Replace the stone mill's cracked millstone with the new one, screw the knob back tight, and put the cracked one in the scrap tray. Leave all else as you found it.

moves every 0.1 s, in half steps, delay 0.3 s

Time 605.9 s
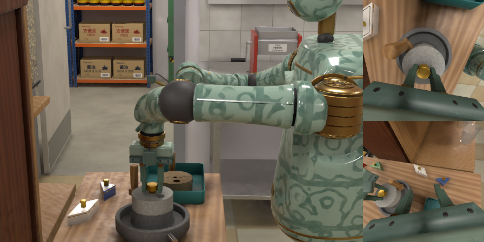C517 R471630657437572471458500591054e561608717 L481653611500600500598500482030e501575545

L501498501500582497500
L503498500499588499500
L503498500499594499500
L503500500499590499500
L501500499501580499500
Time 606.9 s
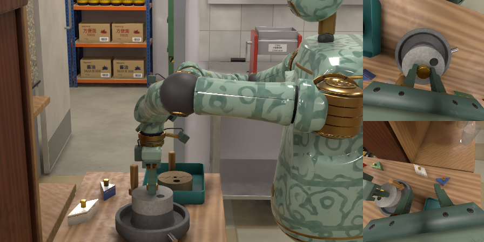C517 R471630657437572471458500591054e561608717 L481653611500600500496500400031e501572547

hold
L501500499500504500500
L501500499500518500500
L501500499500532500500
L501500499500538500500
L501500499499540499500
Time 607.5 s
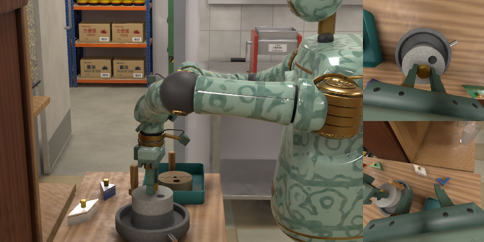C517 R471630657437572471458501591054e561608717 L481653611500600500481500402030e501572547

L501500499499540499500
L500500500500538500500
L500500500500524500500
hold
L501500499500504500500
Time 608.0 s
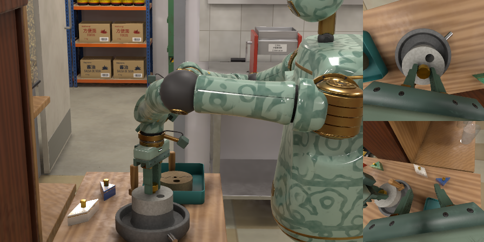C517 R471630657437572471458501591054e561608717 L481653611500600500449500414031e501571547

hold
L501500499500506500500
L500500500500516500500
L500500500500526500500
L501500499500530500500
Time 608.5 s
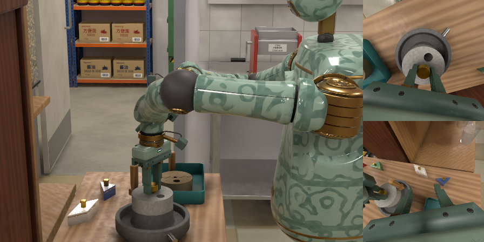C517 R471630657437572471458501591054e561608717 L481653611500600500443500418030e501571547

L501500499500528500500
L500500500500518500500
hold
hold
L500500500500502500510
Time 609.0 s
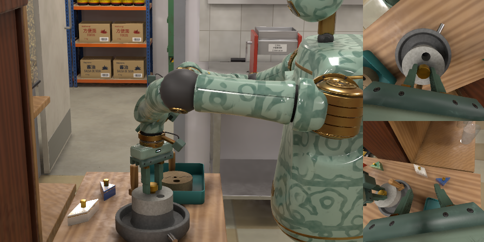C517 R471630657437572471458501591054e561608717 L481653611500600500428500430031e501571547

hold
hold
hold
L501496499
L501478499500498500500
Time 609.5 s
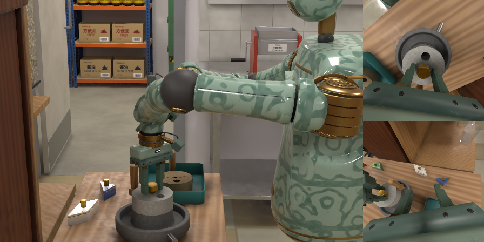C517 R471630657437572471458501591054e561608717 L481654611500600500427500432040e501571547

L501458499501490501500
L500430497501474501500
L496412493506458503506
L483418472517456511500e499458426
L471432449530460521513
L461454434539468526500
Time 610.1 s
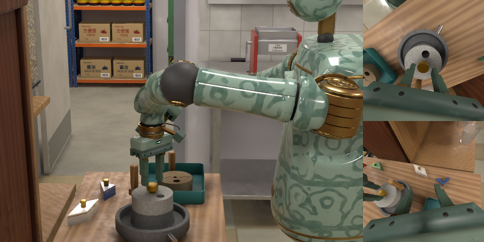C517 R471630657437572471458501591054e561608717 L481645610499600500433500425040e501565545

L460468430540476531500
L460476430537480533500
L461476431536480535500
L464476434533482532500
L468478441530484529500
